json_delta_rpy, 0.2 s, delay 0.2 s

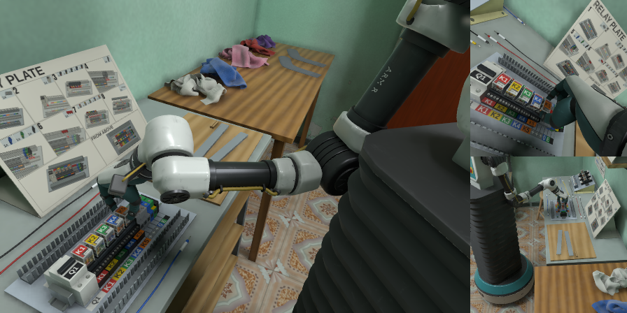R 478 -325 859, 1 1 -100, 74 -68 0, 13, tips 15 25 124, 15 62 125, 6 45 63, -10 43 56, -22 42 51. Base. Camera 452 144 1322, -33 -75 -57, -94 33 11

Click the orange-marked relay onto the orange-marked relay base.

{"arm": {"position": {"x": -0.3, "y": 0.1, "z": -0.5}, "grip": 0.00}}
